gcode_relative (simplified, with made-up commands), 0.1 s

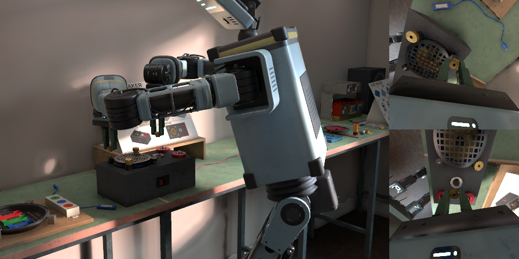R 383 37 212, -1 0 -100, 98 -22 -1, 22. L 515 149 176, 0 0 -100, 98 -18 0, 22. Base. Camera -241 1533 576, 30 -93 -22, -95 -31 0

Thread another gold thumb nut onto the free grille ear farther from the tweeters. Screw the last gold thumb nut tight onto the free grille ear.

T1 G91 G1 X-2.6 Y20.6 Z-7.2 A-0.1 B-0.1 C0.3 S0.0
T2 G91 G1 X0.0 Y0.0 Z0.0 A0.0 B0.0 C0.0 S0.0
